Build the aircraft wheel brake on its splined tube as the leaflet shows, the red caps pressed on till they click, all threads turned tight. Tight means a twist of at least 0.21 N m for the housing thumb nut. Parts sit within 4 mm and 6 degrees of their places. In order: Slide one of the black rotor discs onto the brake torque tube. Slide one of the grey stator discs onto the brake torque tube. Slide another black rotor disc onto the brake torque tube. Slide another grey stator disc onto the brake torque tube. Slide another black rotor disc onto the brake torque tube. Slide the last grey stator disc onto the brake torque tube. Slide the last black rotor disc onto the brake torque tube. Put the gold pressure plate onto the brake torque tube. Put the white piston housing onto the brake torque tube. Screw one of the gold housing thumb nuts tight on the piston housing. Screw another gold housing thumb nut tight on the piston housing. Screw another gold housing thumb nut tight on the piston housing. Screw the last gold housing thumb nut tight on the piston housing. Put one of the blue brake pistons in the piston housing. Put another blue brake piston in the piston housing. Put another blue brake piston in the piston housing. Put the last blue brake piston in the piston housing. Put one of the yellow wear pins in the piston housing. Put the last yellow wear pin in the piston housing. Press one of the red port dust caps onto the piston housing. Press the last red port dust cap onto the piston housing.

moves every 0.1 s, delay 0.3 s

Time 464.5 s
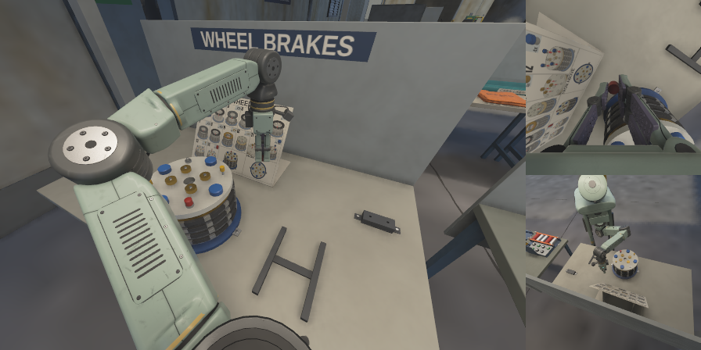C540 R496582375500600500506500400016e441541306 E492540

R441491496500496500500
R440494496500496501500
R442496496500497501500
R447498496500497501500
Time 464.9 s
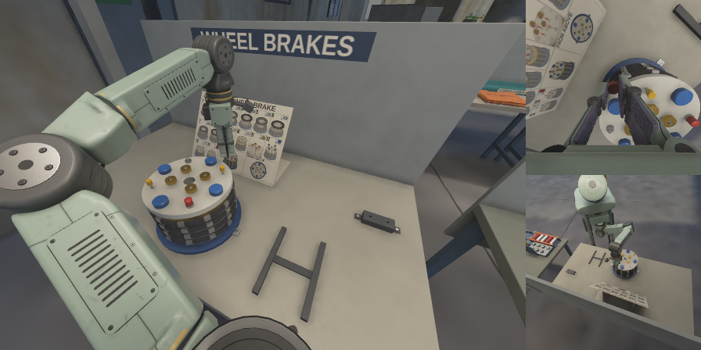C540 R469576373500600500512500401016e432541295 E492540

R456501497500497501500
R472505498500498501500
R485506499
hold
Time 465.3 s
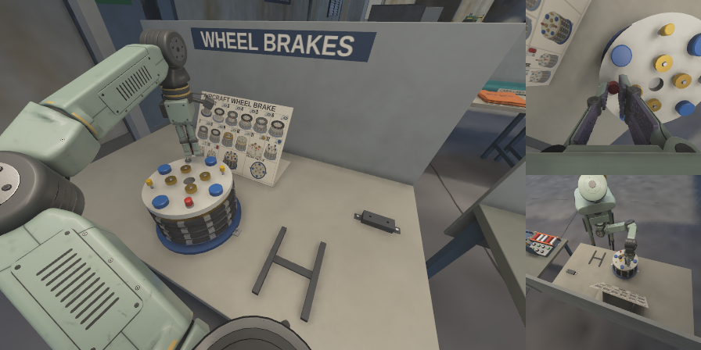C540 R444574371500600500517500402016e426542287 E492540

hold
hold
hold
hold
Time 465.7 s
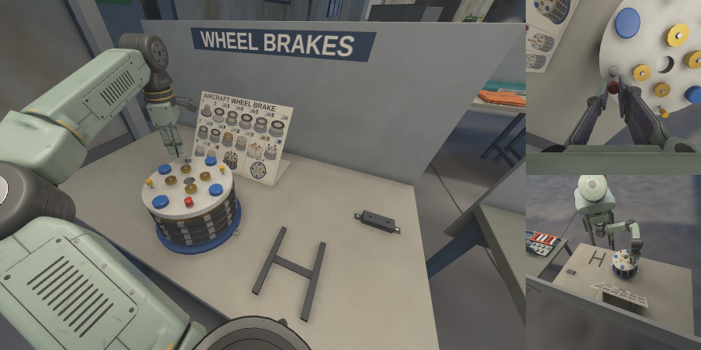C540 R436576370500600500519500402016e424544286 E492540

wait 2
R501501501500500500490
R503502501
R505502501
R505502501
R505501501
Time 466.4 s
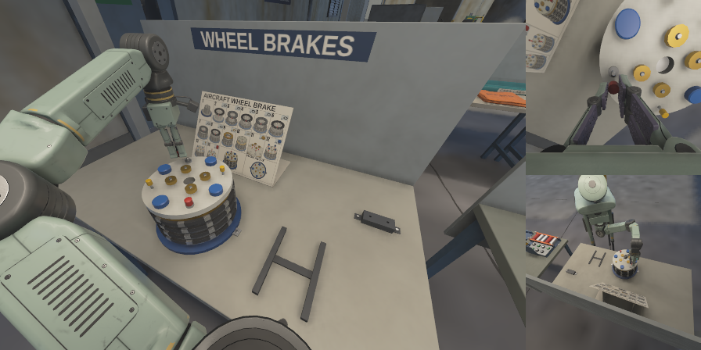C540 R436576371499600500519500402016e425544286 E492540

R505502501
R505502501
R504503501
R503504501
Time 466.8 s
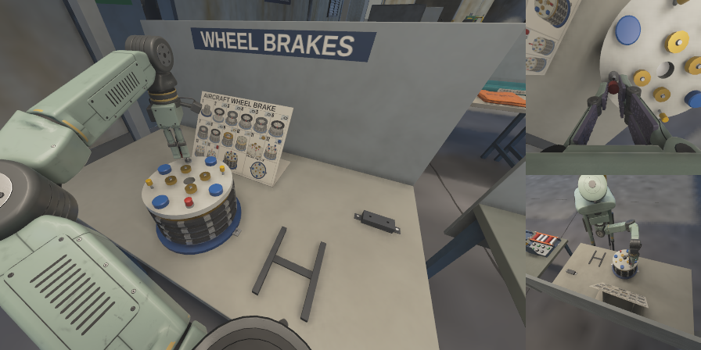C540 R438577371499600500519500402016e425544286 E492540

R501505501
R500505500
R500505500
R500506500
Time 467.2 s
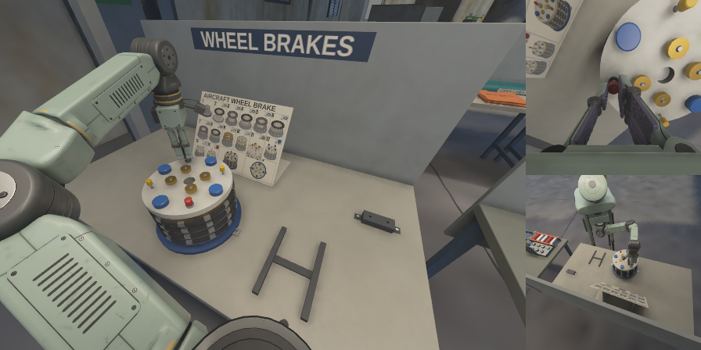C540 R440578372499600500519500402016e425544287 E492540

R500506500
R500505500
R500507500
R500509500
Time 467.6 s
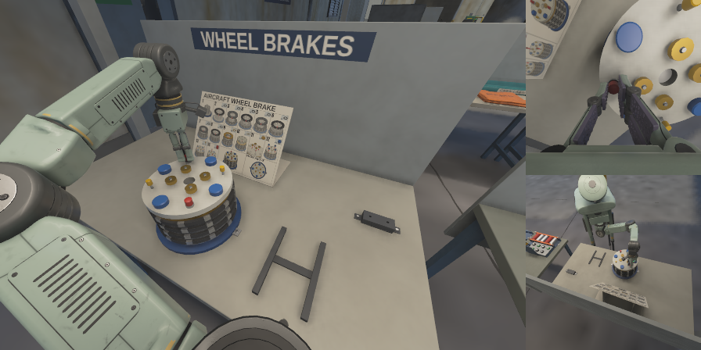C540 R440580372499600500519500402016e424545287 E492540

R500511500499500499500
R500513500
hold
hold
